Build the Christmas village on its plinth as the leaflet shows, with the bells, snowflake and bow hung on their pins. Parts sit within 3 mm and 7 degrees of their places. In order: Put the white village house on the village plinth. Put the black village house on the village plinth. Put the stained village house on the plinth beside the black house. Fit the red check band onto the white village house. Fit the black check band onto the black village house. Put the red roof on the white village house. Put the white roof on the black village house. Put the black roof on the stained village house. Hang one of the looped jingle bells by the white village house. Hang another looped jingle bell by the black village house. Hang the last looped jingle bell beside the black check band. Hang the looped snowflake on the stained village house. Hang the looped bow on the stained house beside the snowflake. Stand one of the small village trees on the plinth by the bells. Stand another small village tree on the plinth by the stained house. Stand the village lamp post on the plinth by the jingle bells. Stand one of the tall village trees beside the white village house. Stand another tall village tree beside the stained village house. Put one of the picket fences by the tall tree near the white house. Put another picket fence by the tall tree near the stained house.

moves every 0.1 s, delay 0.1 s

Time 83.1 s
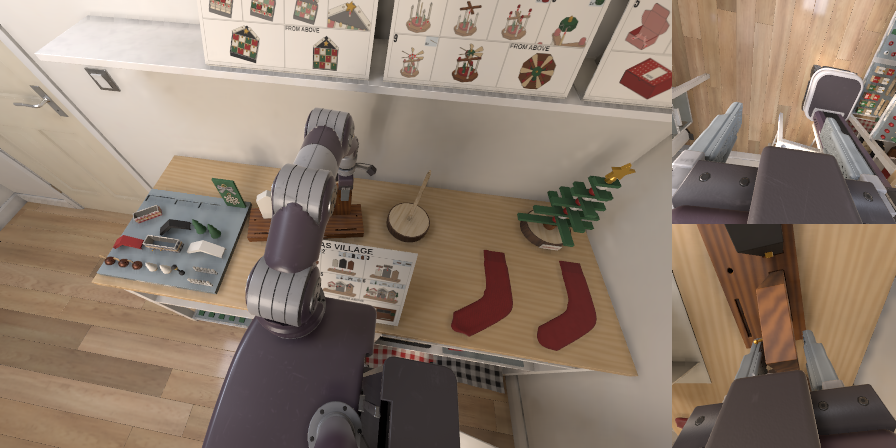C559 R507702401500600500495500600044e497592356 L393659136500600501517499599094e428547162 E420559

R500474499
R500473499
R499472499
R497474498
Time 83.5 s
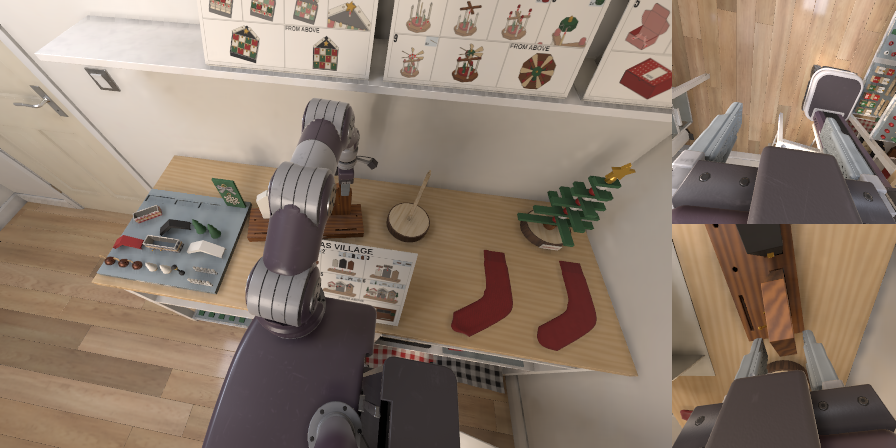C559 R507693401500600500495500600044e496584354 L393659136500600501517499599094e428547162 E420559

R487481496499498500500
R475488493499497500500
R462493489500496500500
R455495488500496501503
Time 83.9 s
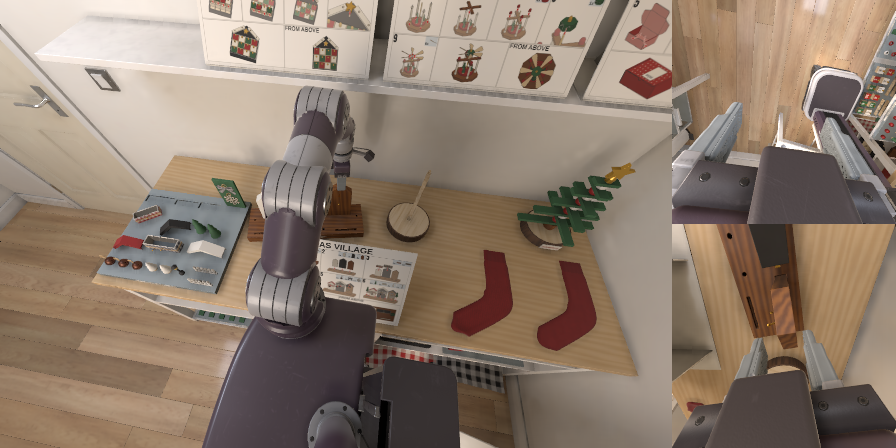C559 R502685400500600499492501600044e493577352 L393659136500600501517499599094e427547162 E420559

R459496488500496501500
R469497491
R483498495500499500500
hold
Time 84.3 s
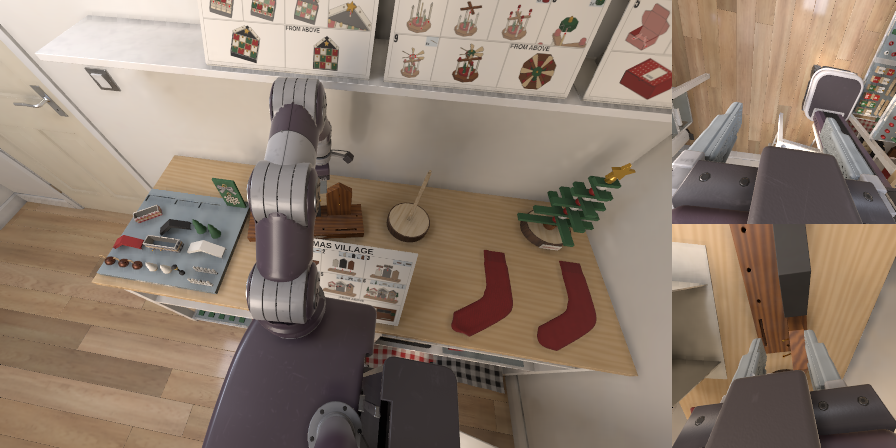C559 R487683396500600500488500599047e484572350 L393659136500600501517499599094e428547162 E420559

hold
hold
R500499499
hold
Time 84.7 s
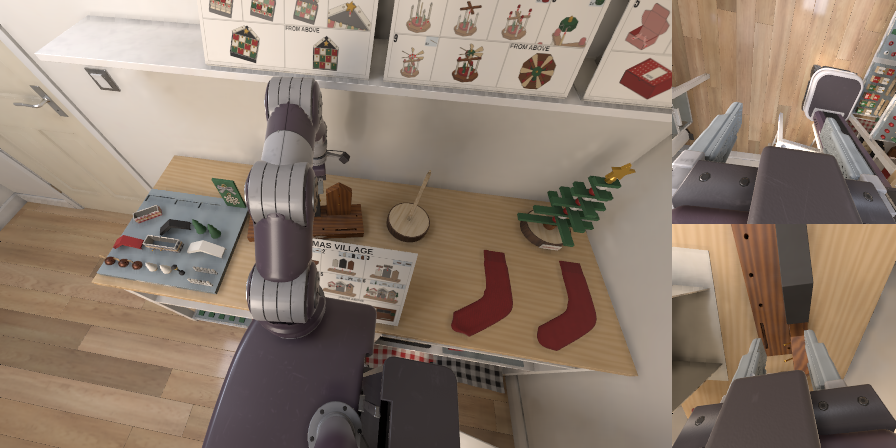C559 R485683395500600500487500599047e483572350 L393659136500600501517499599094e428547162 E420559

B504500500
B511501500
B519502500
B526503501
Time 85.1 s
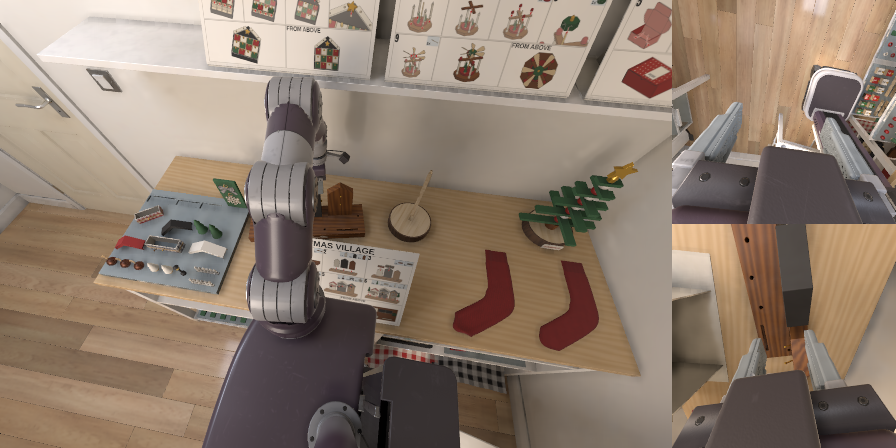C559 R484683395499600500487500599047e482572350 L392658136500600501517499599094e427547162 E420559

B534504501
B541505501
B548505501
B554506501
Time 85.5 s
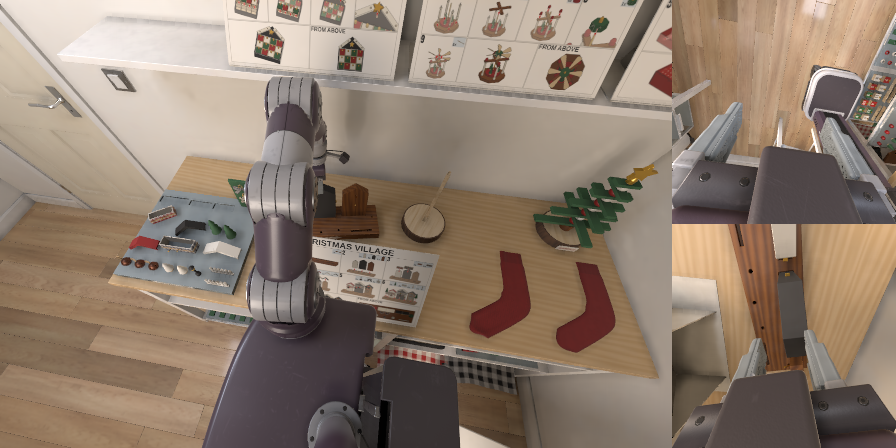C559 R484683395500600500487500599047e484572350 L392658136500600501517499599094e429547162 E420559

B559506501
B563507502
B567507502
B571508502
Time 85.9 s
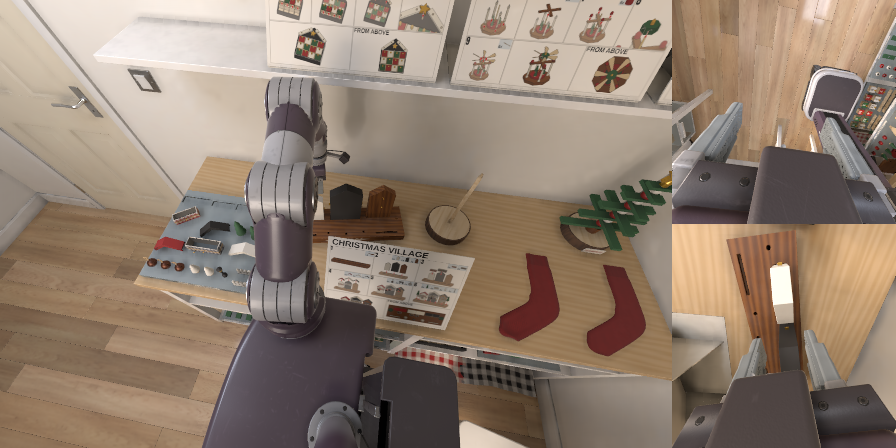C559 R485683395500600500487500599047e486572350 L393658136500600501517499599094e431547161 E420559

B573508502
B574508502
B574508501
B573508501
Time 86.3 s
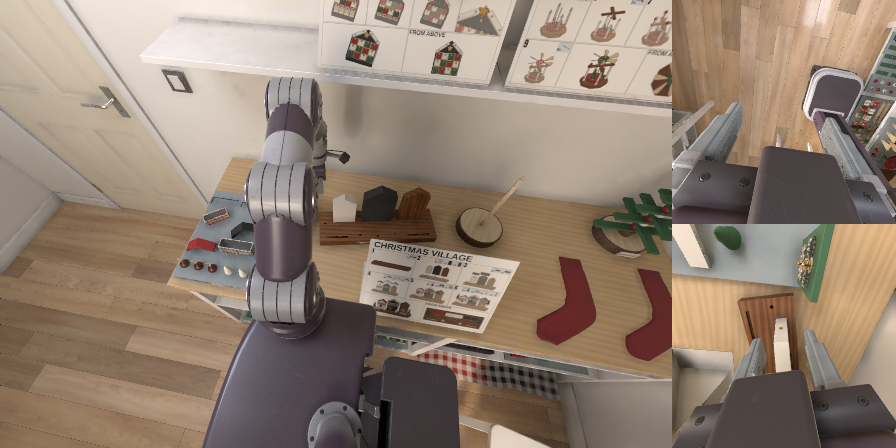C559 R485683395500600500487500599047e487572350 L393659136500600501517499599094e432547162 E420559

B571508502
B569507502
B567507502
B563507502
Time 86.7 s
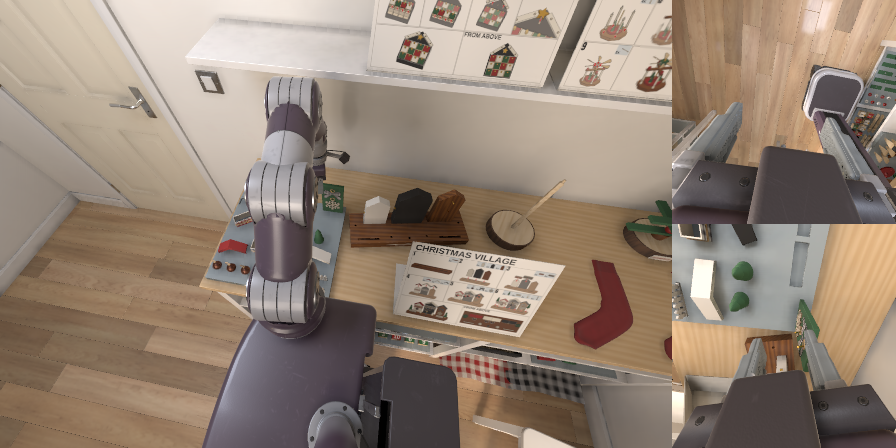C559 R485683395500600500487500599047e487572350 L393659136500600501517499599094e432547162 E420559

B557506501
B552505501
B546505501
B539505501
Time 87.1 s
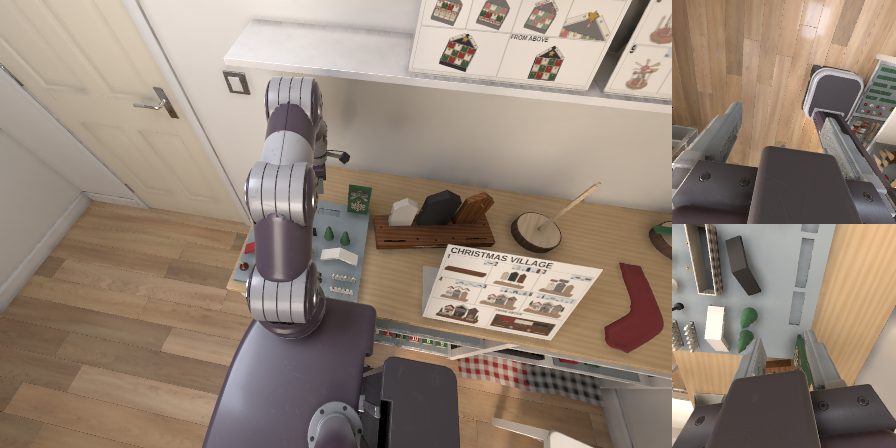C559 R485683395500600500487500599047e486572350 L393659136500600501517499599094e431547162 E420559

B532504501
B525502501
B517501500
B508501500
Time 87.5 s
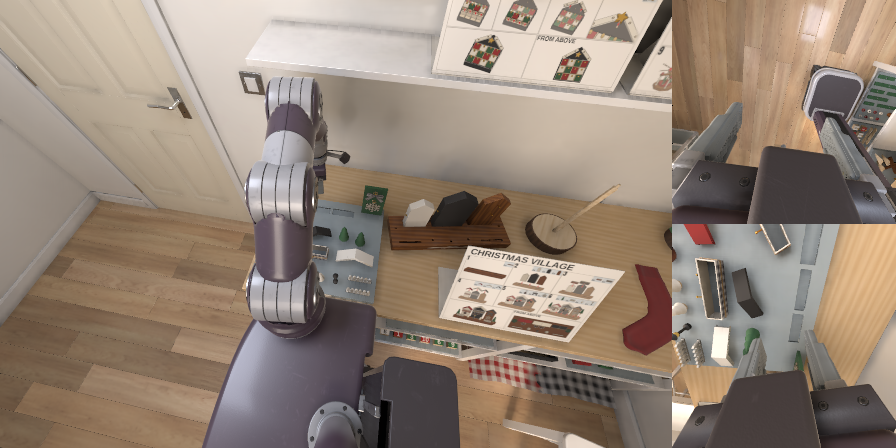C559 R486683395500600500487500599047e485572350 L393659136500600501517499599094e430547162 E420559

hold
hold
hold
hold
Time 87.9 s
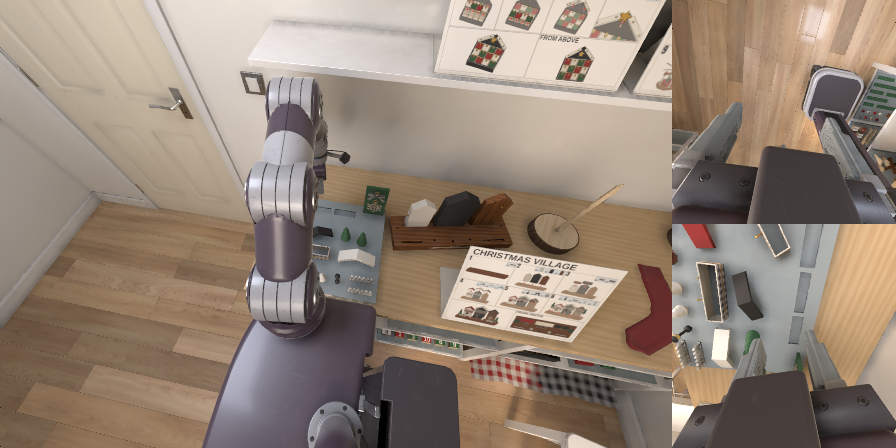C559 R485683395500600500487500599047e482572350 L393658136500600501517499599094e428547162 E420559

hold
R491510499500498500500
R484522499500495500500
R478532499500493500500
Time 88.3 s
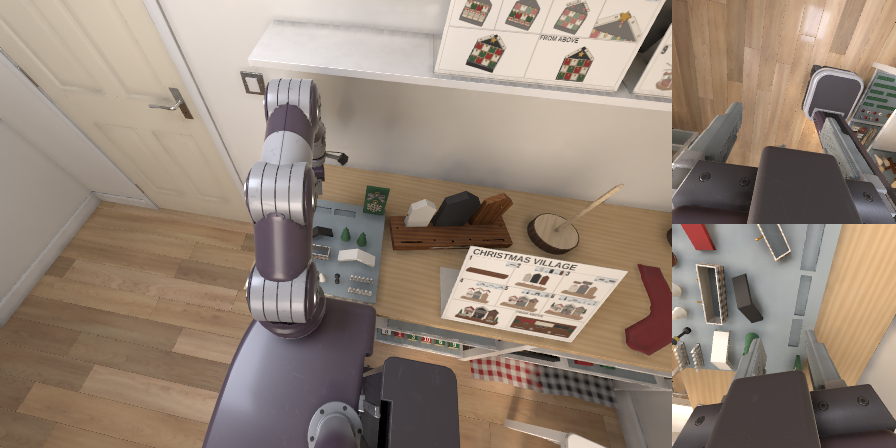C559 R483686395500600499485501599047e482573350 L393659136500600501517499599094e428547162 E420559

R474536500501492500500
R472539499501491500500
R471540498501491500500
R471540498500491500500
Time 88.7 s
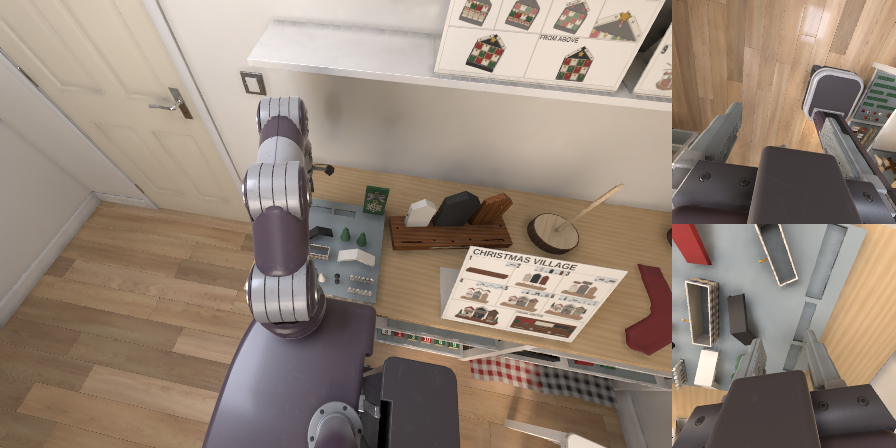C559 R472701395500600500474501596047e476584355 L393659136500600501517499599094e428547162 E420559

R471540499501491501500
R473538499501491501500
R475535498501492500500
R480528499501494500500
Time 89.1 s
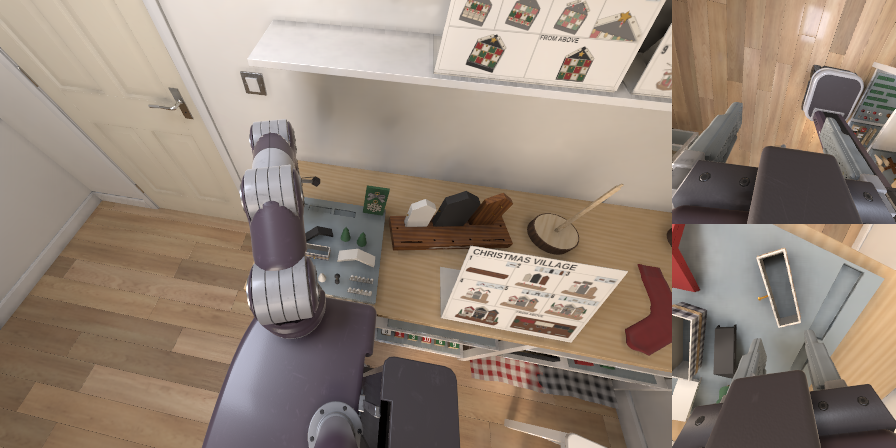C559 R460718394500600499462501592047e468599358 L393659136500600501517499599094e428547162 E420559

R485520499501496501500
R492510500501497501500
hold
hold
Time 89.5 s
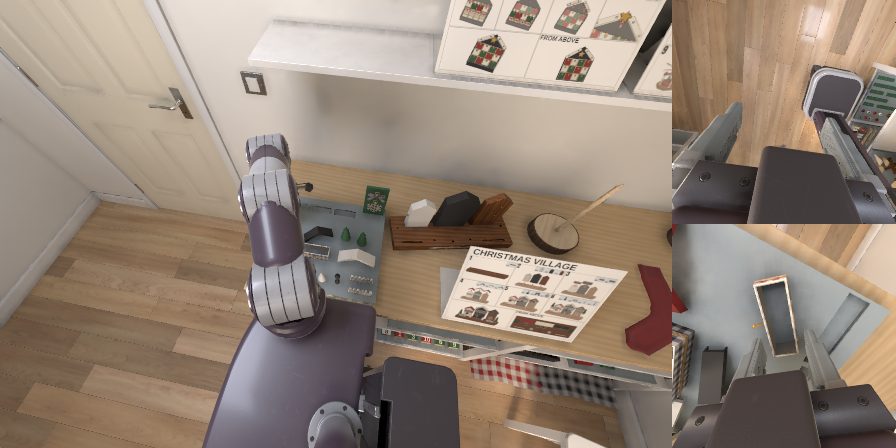C559 R455726394500600500456501590047e463608358 L393659136500600501517499599094e428547162 E420559

hold
hold
hold
R501499499
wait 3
R502505499
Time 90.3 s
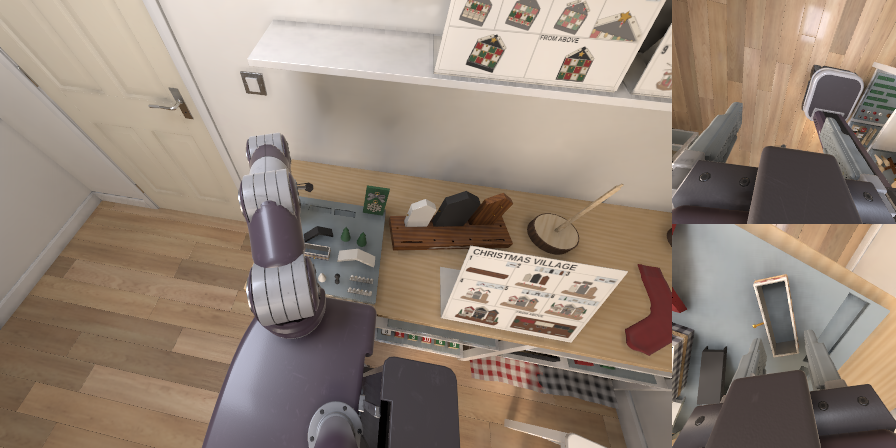C559 R455725394500600500456500590047e463608358 L393659136500600501517499599094e428547162 E420559

R503512499
R502515498
R501513499
R500512499
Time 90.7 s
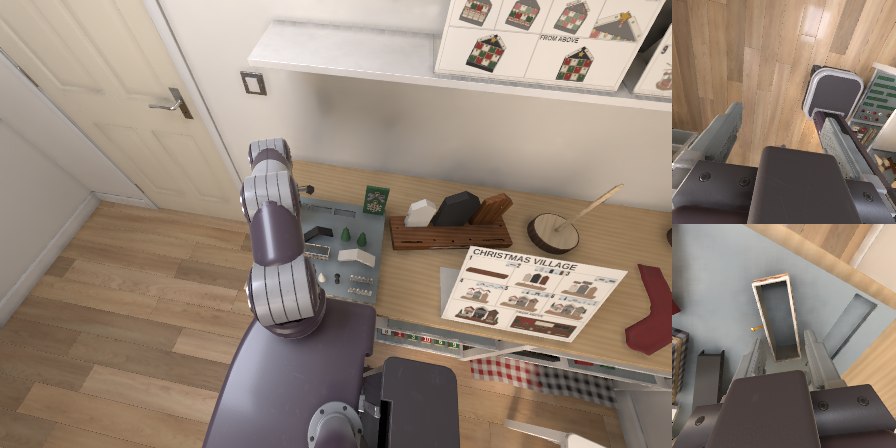C559 R456730393500600500457500590047e464612358 L393659136500600501517499599094e428547162 E420559

R500510500
R501506499
R501501500
hold
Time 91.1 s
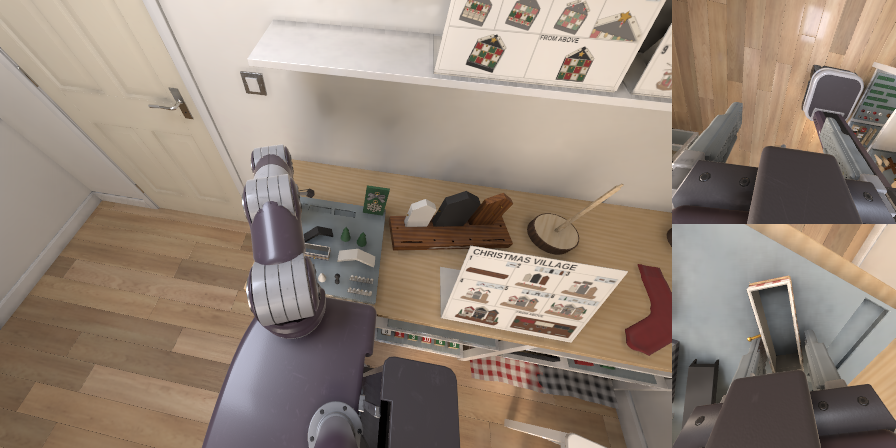C559 R456734393500600500456500590047e464617358 L393659136500600501517499599094e428547162 E420559

R500499499500500500484
hold
hold
hold
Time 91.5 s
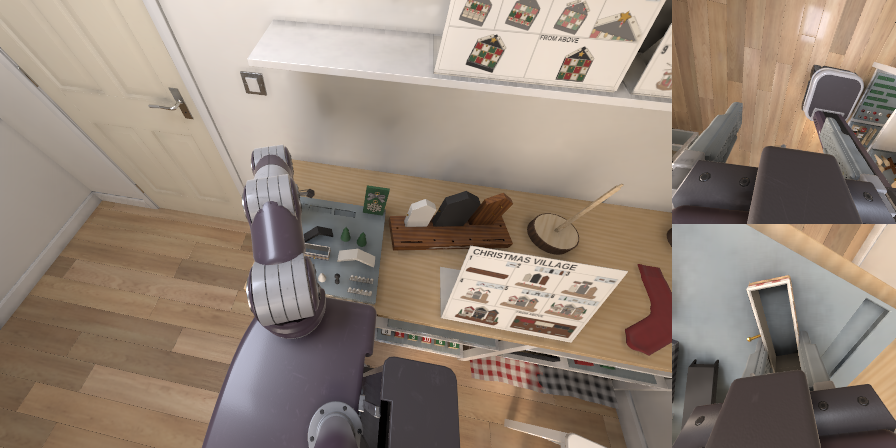C559 R456734393500600500456500590033e464617358 L393659136500600501517499599094e428547162 E420559

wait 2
R502491499
R505483499500501500500
R511476498501502501500
R519473496501504501500
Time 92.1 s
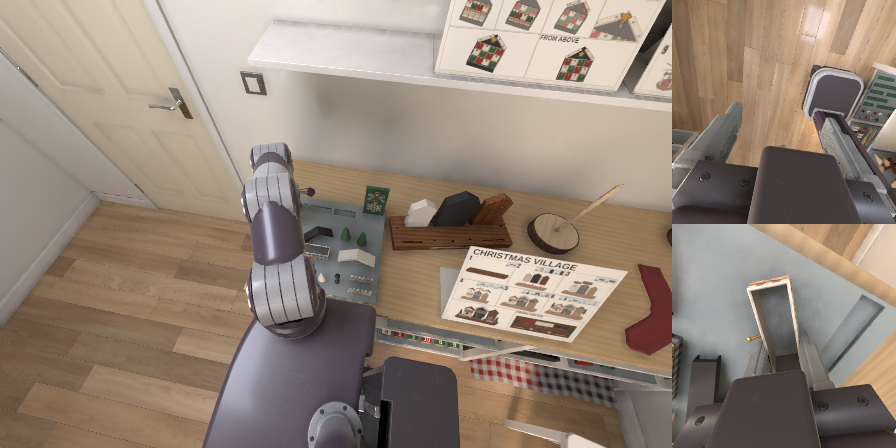C559 R457730393500600500457500590033e465611358 L393659136500600501517499599094e428547162 E420559

R526467496502505501500
R531463494502505500500
R534461494501505500500
R535460494501505501500
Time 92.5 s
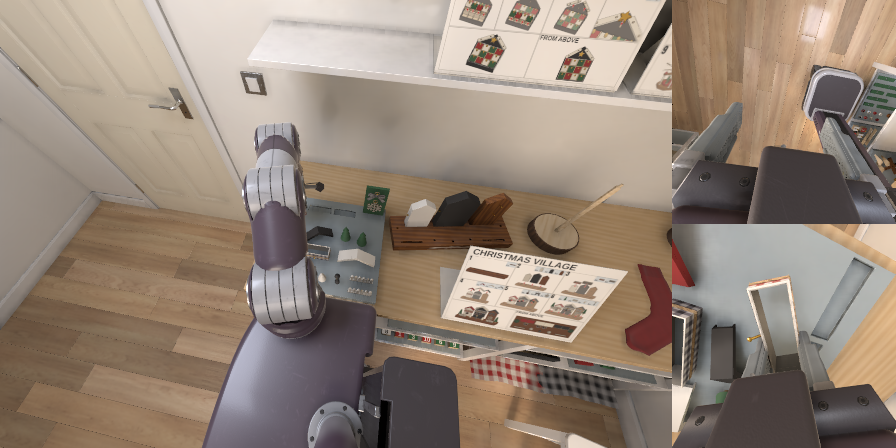C559 R466718392499600503463497593033e471599357 L393659136500600501517499599094e428547162 E420559

R535460493501505501500
R535460493501505500500
R533462494501505500500
R530465495501505500500
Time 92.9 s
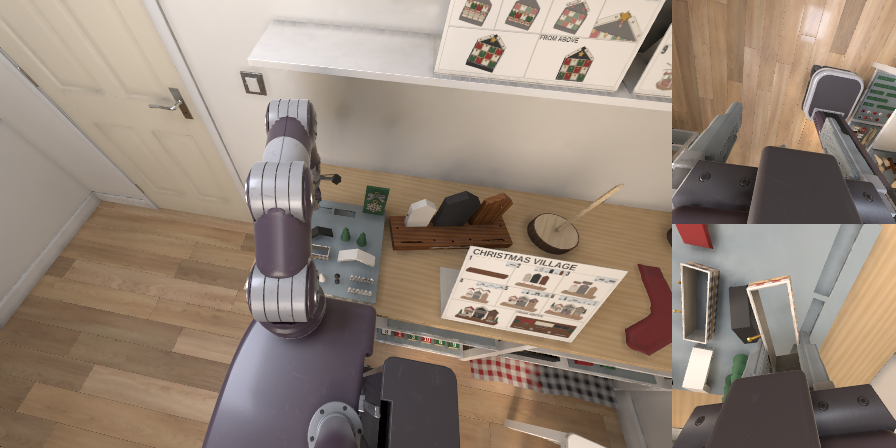C559 R480702390498600506470494595033e481583353 L393659136500600501517499599094e428547162 E420559

R525471495501504500500
R518479496500503500500
R510488498
hold
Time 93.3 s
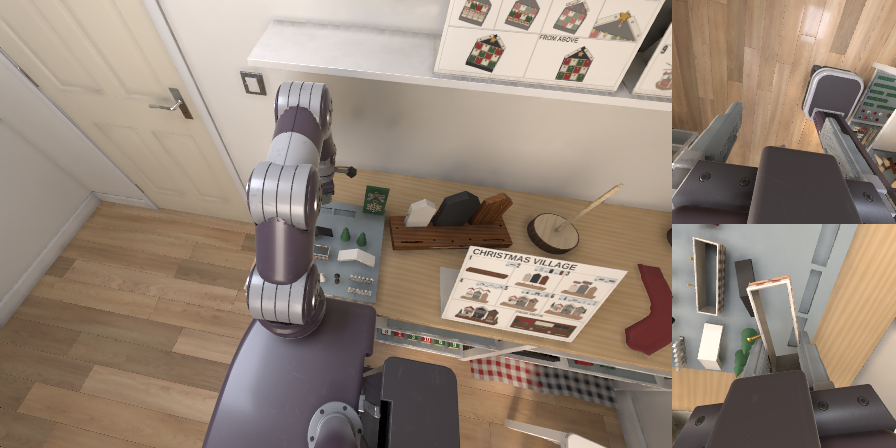C559 R490690388498600508475492597033e487573348 L393659136500600501517499599094e428547162 E420559

hold
hold
hold
hold
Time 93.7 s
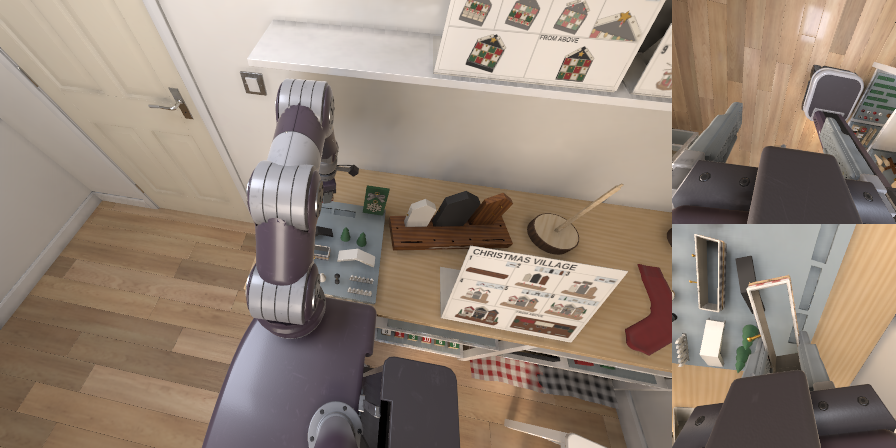C559 R491689388498600507476493597033e488572347 L393659136500600501517499599094e428547162 E420559

B497499500
B488497500
B476494500
B463491499
B452489499
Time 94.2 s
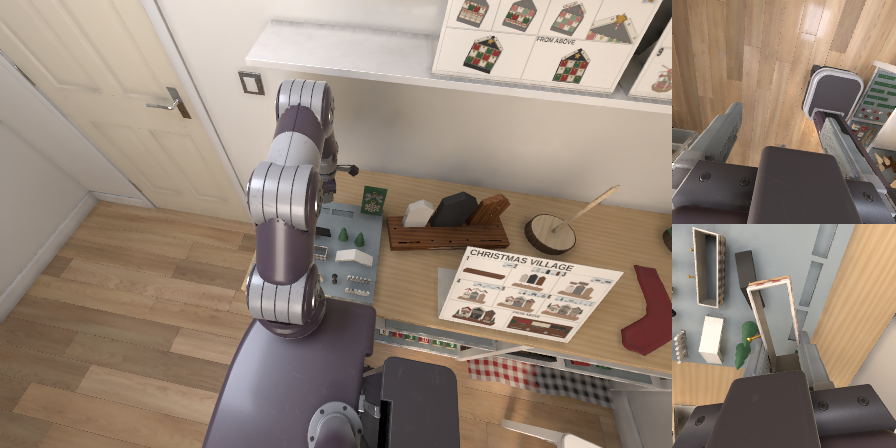C559 R492689388499600507476493597033e491572348 L394659136501600501517499598094e431547162 E420559

B443487499
B438485499
B436484499
B437485499
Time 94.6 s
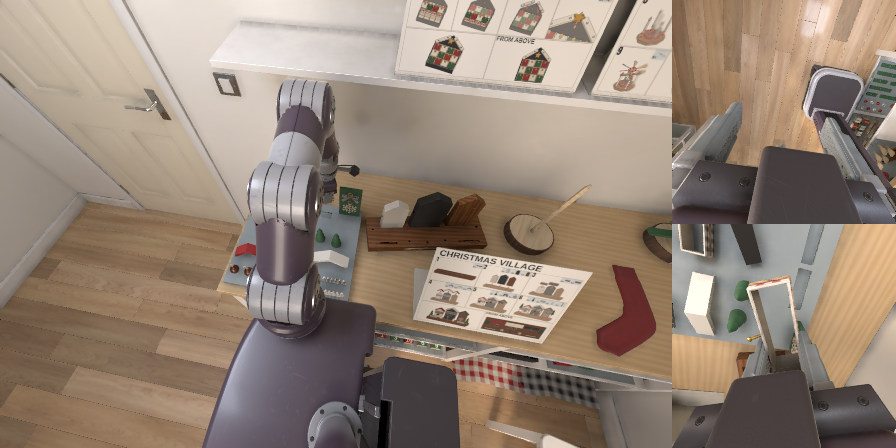C559 R491689388498600507476492597033e488572348 L393659136500600501517499599094e428547162 E420559

B440486499
B447488499
B456490499
B468492499
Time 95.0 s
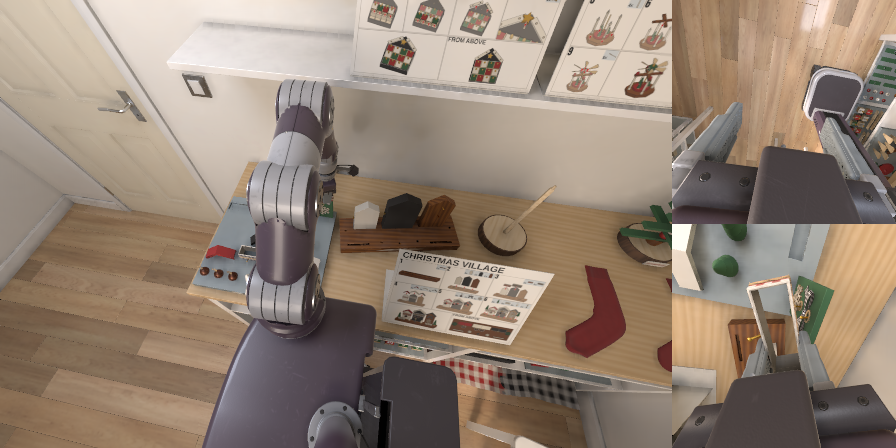C559 R490689388498600507476493597033e486572347 L392658136500600501517499599094e427547162 E420559

B481495500
hold
hold
hold
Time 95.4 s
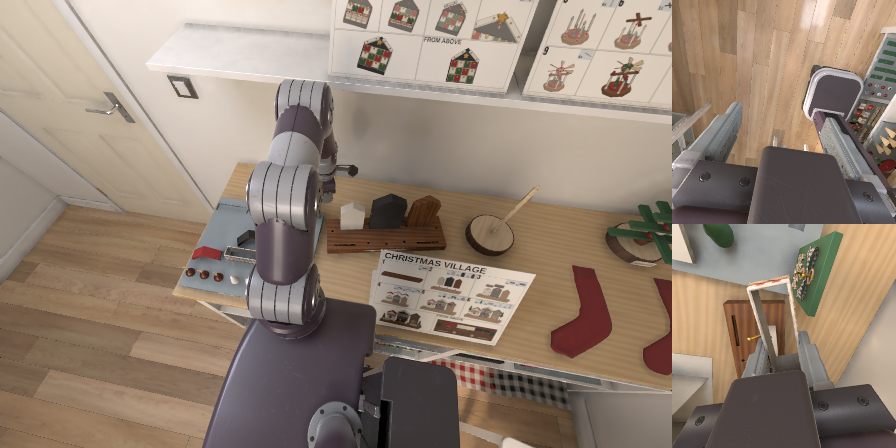C559 R490689388497600507476493597033e485572347 L392658136500600501517499599094e425548161 E420559

hold
hold
hold
hold
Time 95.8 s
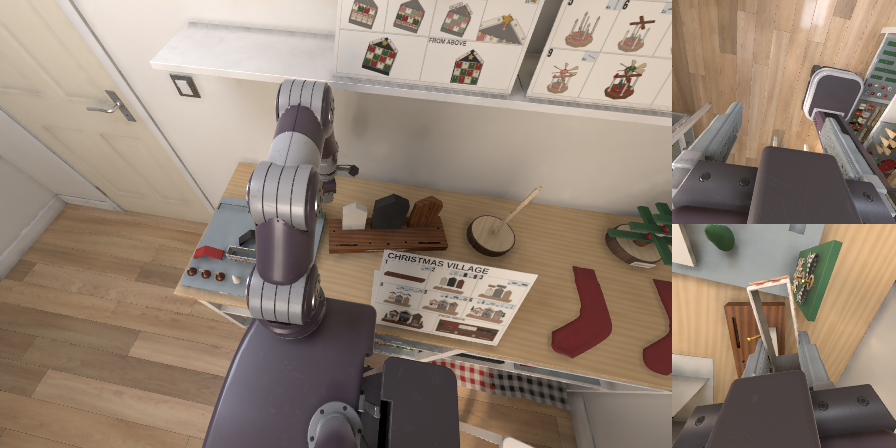C559 R491689388498600507476493597033e488572348 L393659136500600501517499599094e428547162 E420559

hold
hold
R514499497501503500500
R530500495503506500500
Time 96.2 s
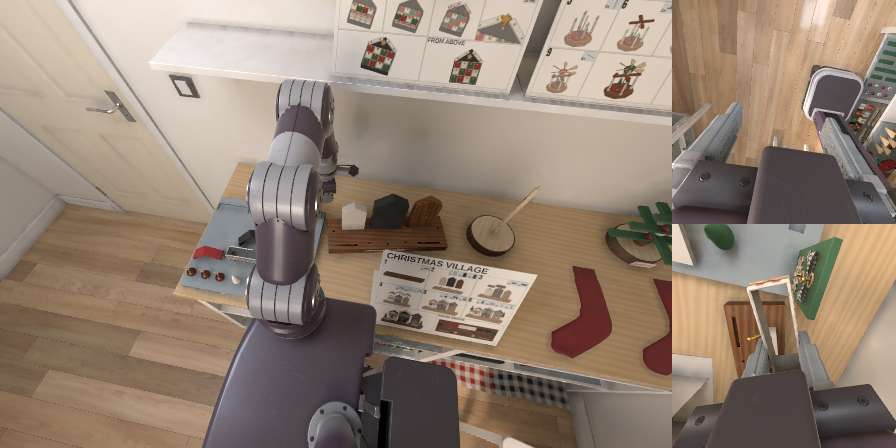C559 R491689388498600507476493597033e488572347 L393659136500600501517499599094e428547162 E420559

R543501493504508501500
R549500492504509501500
R549500491504509500500
R544500492504508499500
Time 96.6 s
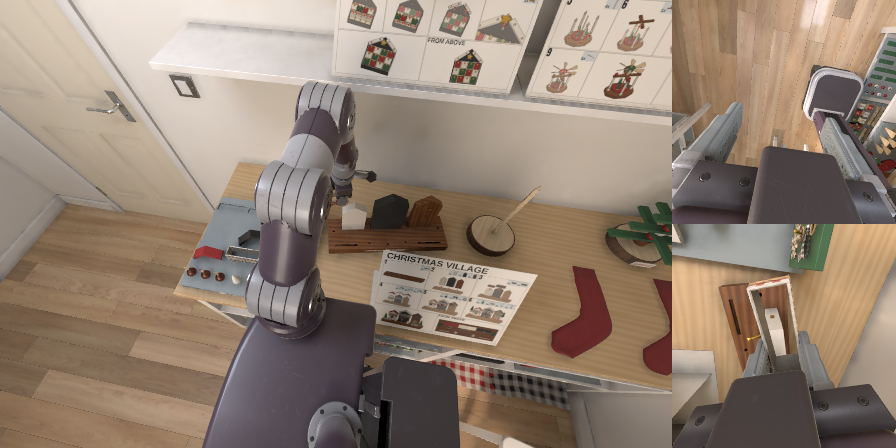C559 R506689386497599512486488598033e498572345 L393659136500600501517499599094e428547162 E420559

R534502494504506499500
R524503496503505499500
R513503497
hold
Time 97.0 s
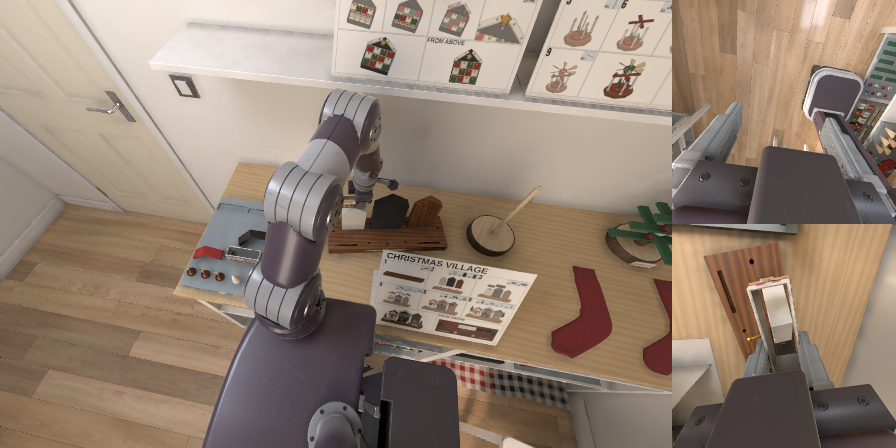C559 R521690384499598517495483598033e507573341 L393659136500600501517499599094e427547162 E420559

R500499500500500500500
hold
hold
hold
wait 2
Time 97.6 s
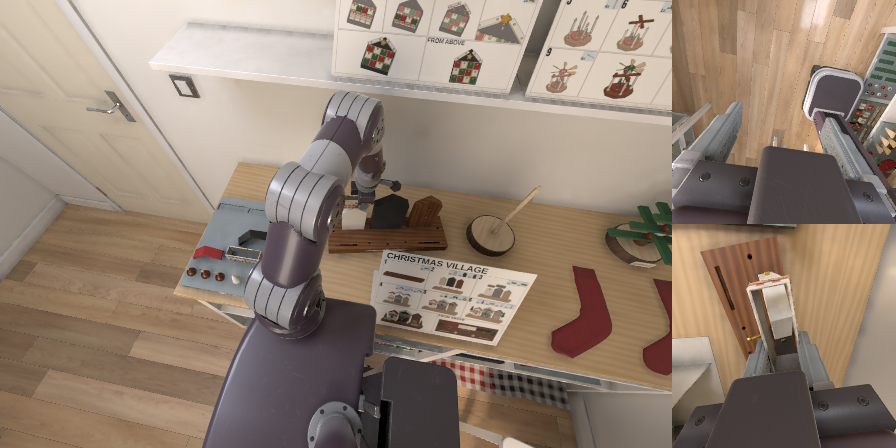C559 R522691384499598517496483598033e507574341 L393659136500600501517499599094e428547162 E420559

R499500500
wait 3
R500500499
R500502500500500499500
R500504501500500498500
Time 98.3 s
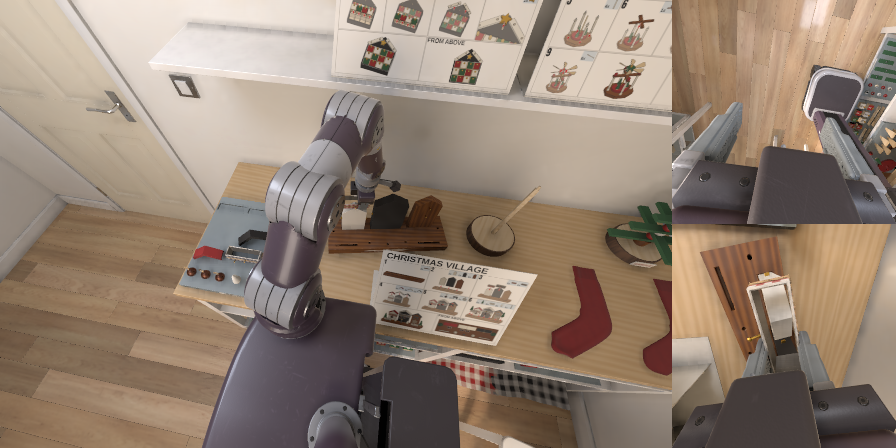C559 R522691384499598517496483598033e507574341 L393659136500600501517499599094e428547162 E420559

R500505501
R500505501499501499500
R500505502
R499504502498500500500
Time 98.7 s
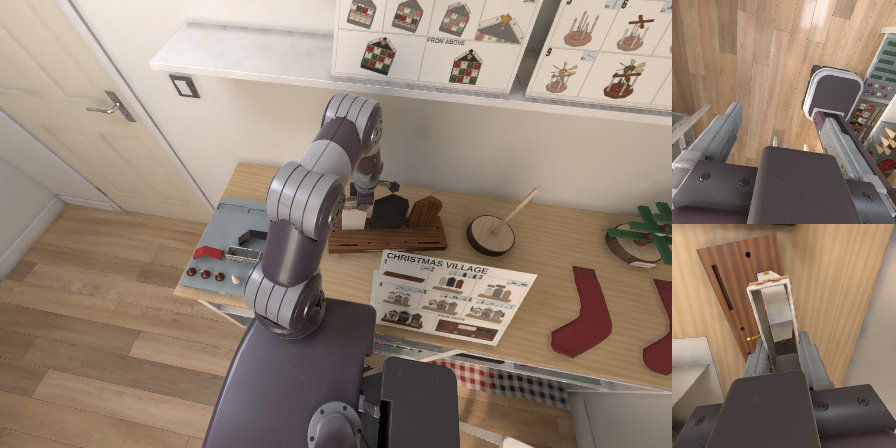C559 R522693384501599517496483599033e507576343 L393659136500600501517499599094e428547162 E420559

R499503501495500500500
R500502501492500499500
R500503500490500499500
R500502499490500499500
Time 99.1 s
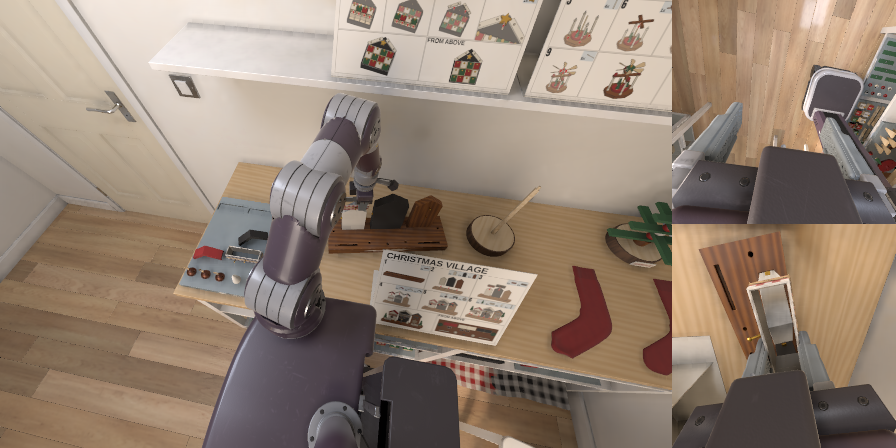C559 R522695385502599510496490599033e506578346 L393659136500600501517499599094e428547162 E420559

R501501500493500499500
hold
hold
hold
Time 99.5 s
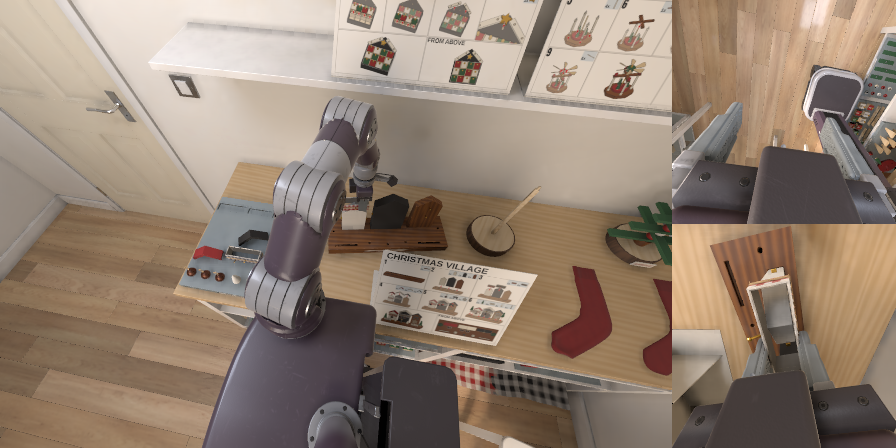C559 R523696385503600499496501600033e506581348 L393659136500600501517499599094e428547162 E420559

R499506499
R499513499
R499518500
R500519500
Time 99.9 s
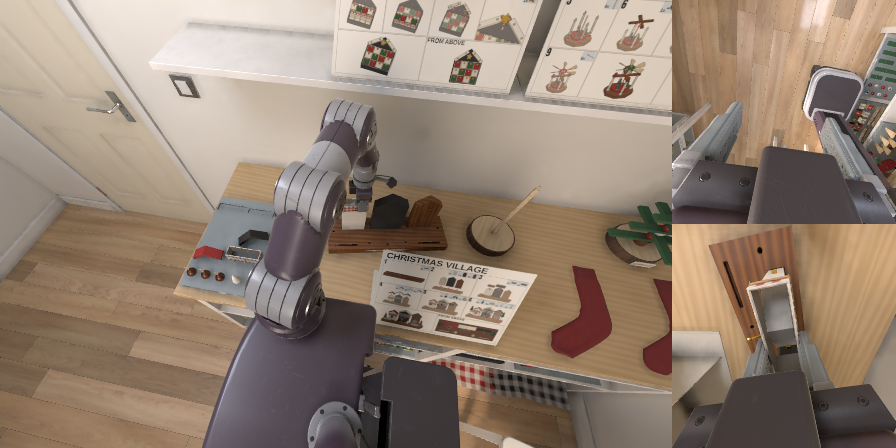C559 R522698385503600500496500600033e506583349 L393659136500600501517499599094e428547162 E420559

R500520500
R500519499500500501500
R500519499
R499519499
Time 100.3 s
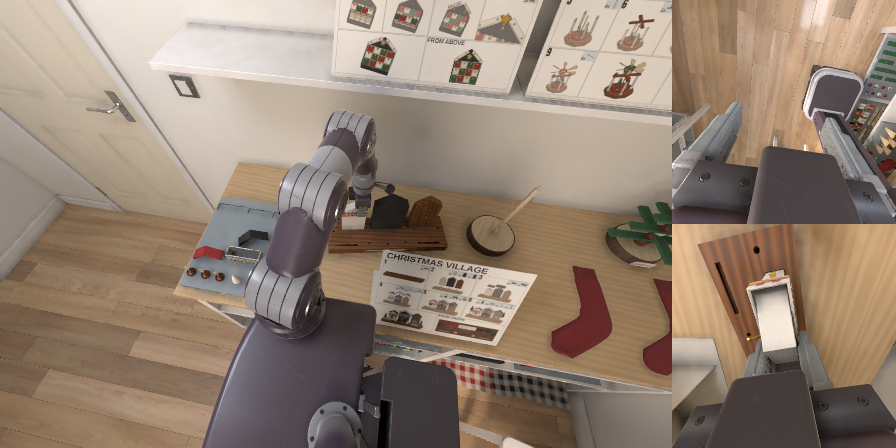C559 R522707385502600499496501600033e507590351 L393659136500600501517499599094e428547162 E420559

R499516499
R499511499
R500505500501500499497
hold
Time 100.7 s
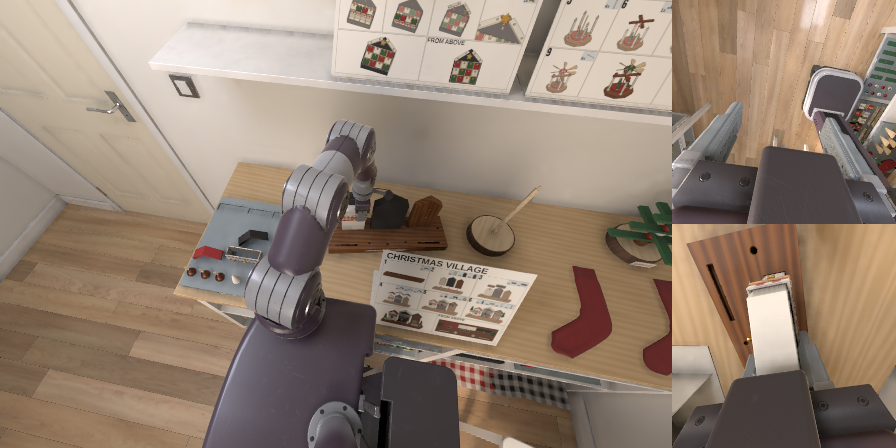C559 R522714385502600499496501600034e508596352 L393659136500600501517499599094e428547162 E420559

R499499499500500500500
hold
hold
hold
R500499500500500500510
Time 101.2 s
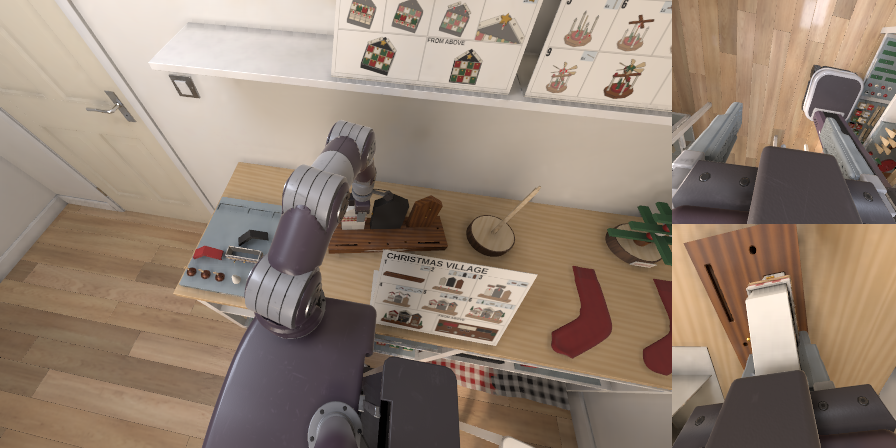C559 R522714385502600500496501600034e507596352 L393659136500600501517499599094e428547162 E420559

R500499500500500500509
hold
hold
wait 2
R499490499
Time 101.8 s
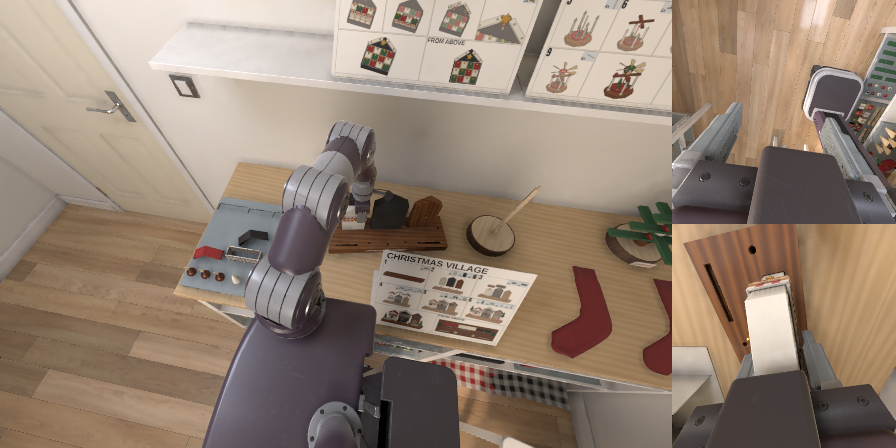C559 R522714385502600499496501600043e508596352 L393659136500600501517499599094e428547162 E420559

R499481499
R500475499
R500474498
R500473499
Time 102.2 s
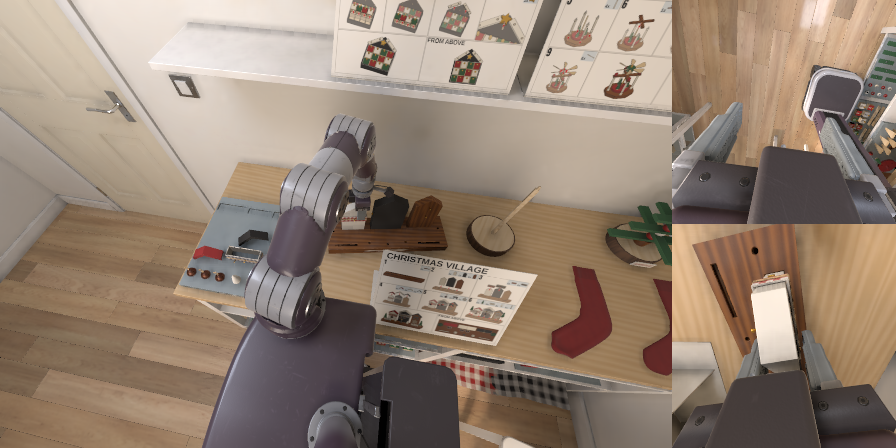C559 R522708385502600500496500600043e507591351 L393659136500600501517499599094e428547162 E420559

R499473499
R499473499
R498475499
R490483498
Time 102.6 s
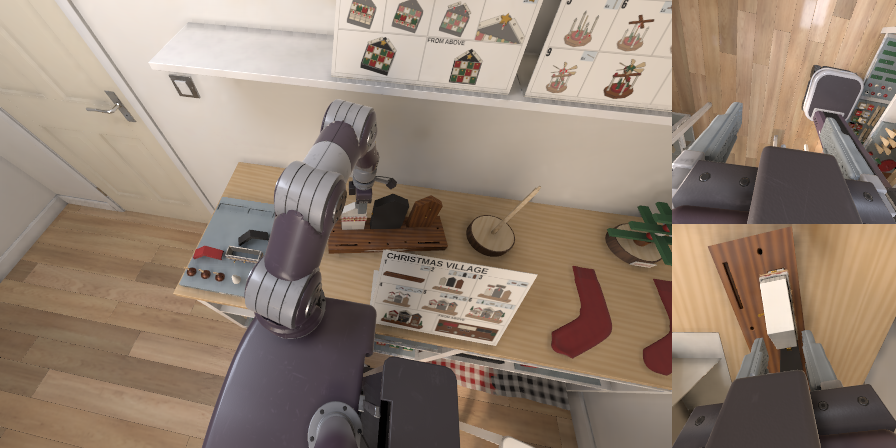C559 R522697385502600500496500600043e506581348 L393659136500600501517499599094e428547162 E420559

R478493497
R464500495
R452502494500500500508
R445503493
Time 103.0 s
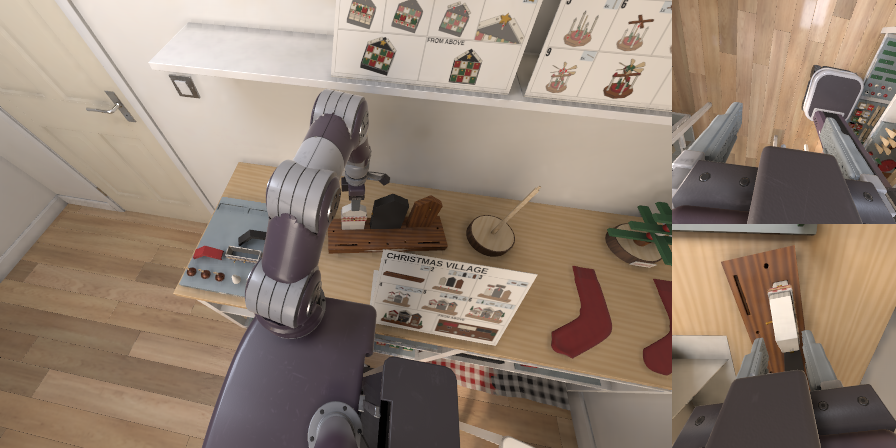C559 R514693384503600500496500600043e500577348 L393659136500600501517499599094e427547162 E420559

R442503492
R441504492
R441504492500501501500
R441504492
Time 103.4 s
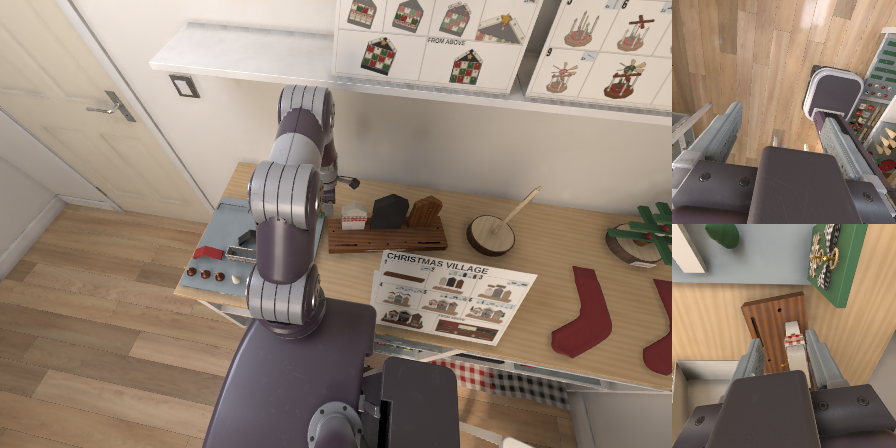C559 R491694381503600500496500600051e486575348 L393659136500600501517499599094e428547162 E420559

R441503492
R441503492500500502500
R441504492
R441505491
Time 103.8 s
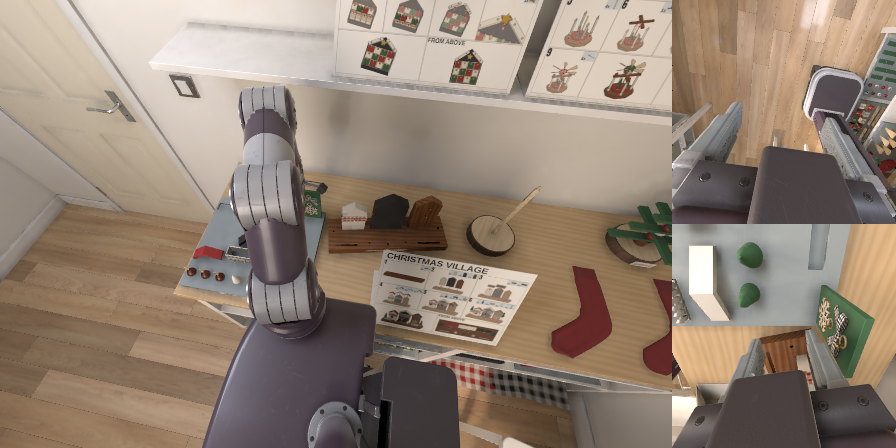C559 R467696377503600500497500600051e470575348 L393659136500600501517499599094e428547162 E420559

R442506490500501501500
R443510488500502501500
R444514485500503502500
R447518482500504502500
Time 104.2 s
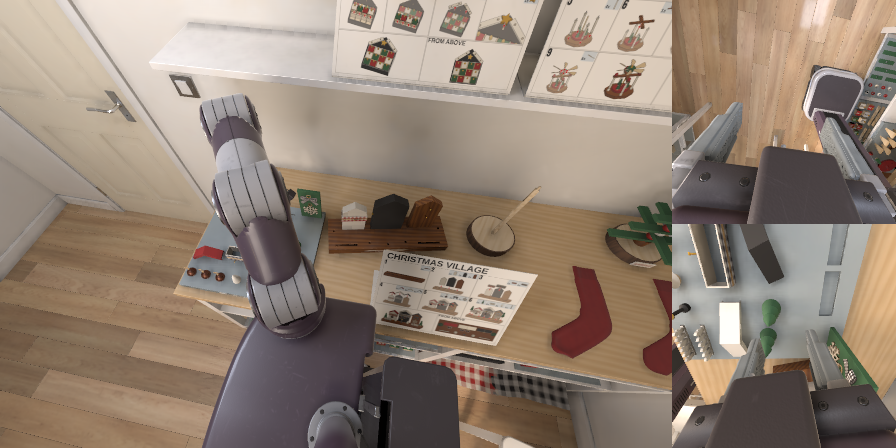C559 R443699373503600500499500600051e453578345 L393659136500600501517499599094e428547162 E420559

R449522480500505502500
R452526477500506502500
R455529475500506502500
R459530474500506502500
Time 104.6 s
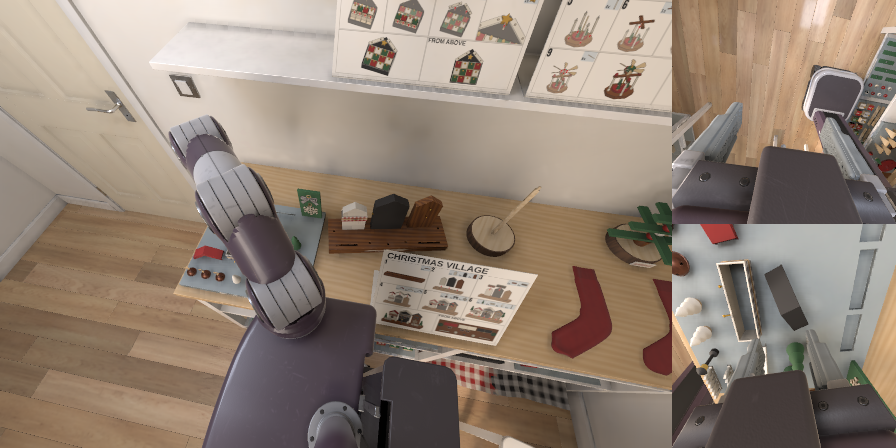C559 R422708365502600500505500600051e439587341 L393659136500600501517499599094e428547162 E420559

R462529475500506503500
R469524480500506503500
R477518485500505502500
R488509492
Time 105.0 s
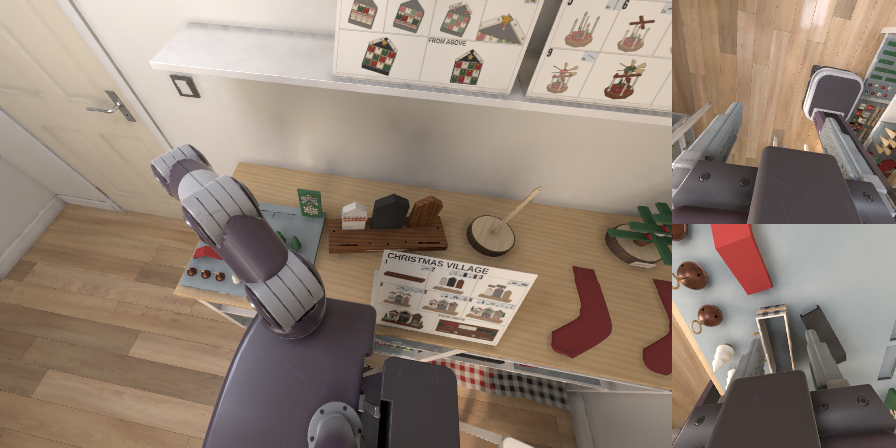C559 R407720355501600500514500599051e428599335 L393659136500600501517499599094e429547162 E420559

R496503497
hold
hold
hold
